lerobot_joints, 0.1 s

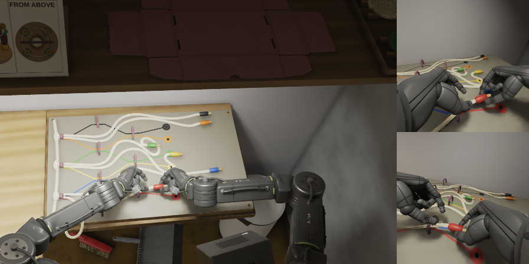R joints 74 36 -90 117 30 -64 116, 516 5 42, 11 55 -83, 98 -19 0, 5, tips 12 27 104, 13 51 105, 6 37 56, -8 35 50, -18 34 45. L joints 92 50 -109 112 56 -23 90, 525 59 63, -9 -66 -75, -99 13 0, 10, tips 13 -23 104, 13 -54 105, 6 -36 62, -8 -33 55, -18 -32 50. Torso joints 689. Base. Camera -134 275 1385, 50 -27 -82, -28 -95 14
{"right_j1.pos": 73.8, "right_j2.pos": 35.9, "right_j3.pos": -89.8, "right_j4.pos": 116.9, "right_j5.pos": 30.1, "right_j6.pos": -63.5, "right_j7.pos": 115.6, "right_grip.pos": 6, "right_thumb_x.pos": 12.3, "right_thumb_y.pos": 26.9, "right_thumb_z.pos": 104.1, "right_index_x.pos": 13.0, "right_index_y.pos": 51.3, "right_index_z.pos": 105.3, "right_middle_x.pos": 5.7, "right_middle_y.pos": 36.8, "right_middle_z.pos": 55.8, "right_ring_x.pos": -8.2, "right_ring_y.pos": 35.0, "right_ring_z.pos": 49.9, "right_little_x.pos": -18.2, "right_little_y.pos": 34.2, "right_little_z.pos": 44.8, "left_j1.pos": 92.4, "left_j2.pos": 50.2, "left_j3.pos": -109.5, "left_j4.pos": 111.9, "left_j5.pos": 56.3, "left_j6.pos": -23.1, "left_j7.pos": 90.1, "left_grip.pos": 12, "left_thumb_x.pos": 12.9, "left_thumb_y.pos": -22.8, "left_thumb_z.pos": 104.5, "left_index_x.pos": 12.7, "left_index_y.pos": -54.3, "left_index_z.pos": 105.3, "left_middle_x.pos": 5.7, "left_middle_y.pos": -36.0, "left_middle_z.pos": 61.8, "left_ring_x.pos": -8.1, "left_ring_y.pos": -33.4, "left_ring_z.pos": 55.4, "left_little_x.pos": -17.9, "left_little_y.pos": -32.4, "left_little_z.pos": 49.5, "t1.pos": 688.6, "forward.pos": 0.0, "left.pos": 0.0, "turn_left.pos": 0.0}

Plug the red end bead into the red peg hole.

{"right_j1.pos": 74.7, "right_j2.pos": 39.4, "right_j3.pos": -88.9, "right_j4.pos": 120.4, "right_j5.pos": 31.9, "right_j6.pos": -64.0, "right_j7.pos": 114.7, "right_grip.pos": 0, "right_thumb_x.pos": 14.3, "right_thumb_y.pos": 32.9, "right_thumb_z.pos": 103.1, "right_index_x.pos": 13.8, "right_index_y.pos": 45.0, "right_index_z.pos": 103.6, "right_middle_x.pos": 5.7, "right_middle_y.pos": 36.7, "right_middle_z.pos": 56.0, "right_ring_x.pos": -8.3, "right_ring_y.pos": 34.2, "right_ring_z.pos": 50.5, "right_little_x.pos": -17.8, "right_little_y.pos": 33.7, "right_little_z.pos": 45.0, "left_j1.pos": 87.4, "left_j2.pos": 49.5, "left_j3.pos": -104.7, "left_j4.pos": 113.1, "left_j5.pos": 50.9, "left_j6.pos": -22.8, "left_j7.pos": 96.2, "left_grip.pos": 8, "left_thumb_x.pos": 12.9, "left_thumb_y.pos": -25.1, "left_thumb_z.pos": 104.0, "left_index_x.pos": 12.7, "left_index_y.pos": -51.8, "left_index_z.pos": 104.8, "left_middle_x.pos": 4.7, "left_middle_y.pos": -36.6, "left_middle_z.pos": 62.7, "left_ring_x.pos": -8.2, "left_ring_y.pos": -33.9, "left_ring_z.pos": 55.1, "left_little_x.pos": -17.9, "left_little_y.pos": -32.5, "left_little_z.pos": 50.4, "t1.pos": 688.6, "forward.pos": 0.1, "left.pos": 0.0, "turn_left.pos": 0.0}
